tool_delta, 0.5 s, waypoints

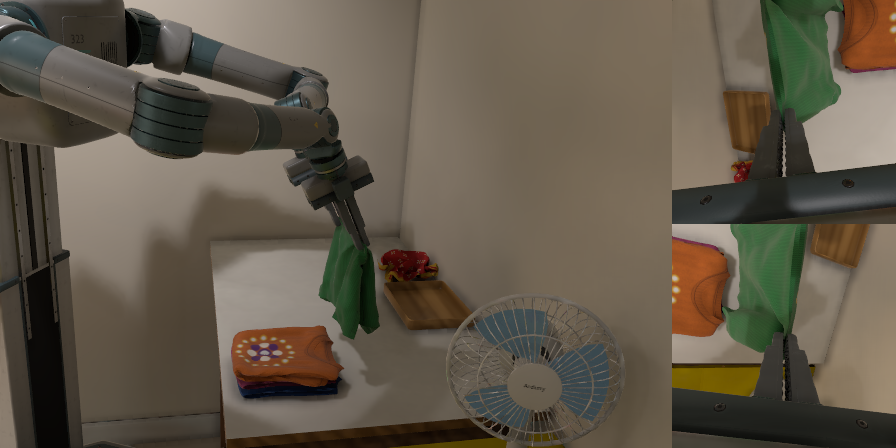R 75 444 1234, 39 90 18, 87 -43 26, 4. L 31 443 1375, 42 90 8, -86 43 -28, 5. Base. Camera 1539, 2 32 95, 100 -5 0

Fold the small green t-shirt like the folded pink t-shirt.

R502500500500500500496 L498500500500500500497 B463480645
